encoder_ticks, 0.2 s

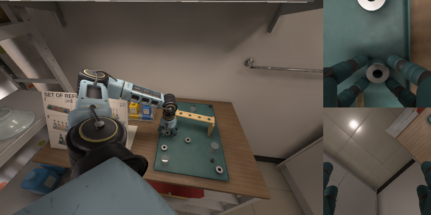R joints 124 31 -109 72 -63 98 128, 536 -188 354, 0 0 -100, 0 100 0, 112, tips 19 -66 131, 19 66 131, -19 66 131, -19 -66 131. L joints 71 86 -98 115 -103 67 159, 366 386 23, -1 0 -100, -61 79 0, 23, tips 18 20 131, 19 -20 131, -19 -20 131, -19 20 131. Torso joints 720. Base. Head 55 43. Camera 101 69 606, 42 60 -68, 82 -58 0
3456,2398,805,2863,1335,3166,3504,112,19,-66,131,19,66,131,-19,66,131,-19,-66,131,2860,3025,936,3354,879,2809,3860,23,18,20,131,19,-20,131,-19,-20,131,-19,20,131,720,0,0,2048,2672,2538

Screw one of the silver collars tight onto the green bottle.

3456,2398,805,2863,1335,3167,3504,112,19,-66,131,19,66,131,-19,66,131,-19,-66,131,2856,3024,933,3352,874,2802,3862,23,18,20,131,19,-20,131,-19,-20,131,-19,19,131,720,0,0,2048,2672,2538
